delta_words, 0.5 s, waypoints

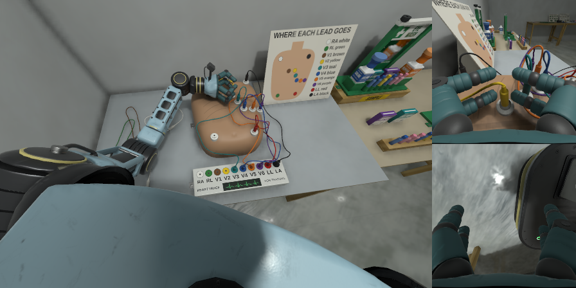R 239 930 -258, -2 100 -5, -96 0 28, 112, tips 19 -66 131, 19 66 131, -19 66 131, -19 -66 131. L 86 417 476, 99 10 5, 5 0 -100, 18, tips 19 17 109, 19 -17 109, -19 -17 109, -19 17 109. Base. Head 20 62. Camera 1358, 0 88 47, 100 0 0

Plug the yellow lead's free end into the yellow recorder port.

R right 0 tipaway 0t500500500i500500500m500500500r500500500 L left 2 near 1 close 10t500495500i500505500m500505500r500495500 B500500500 E499500
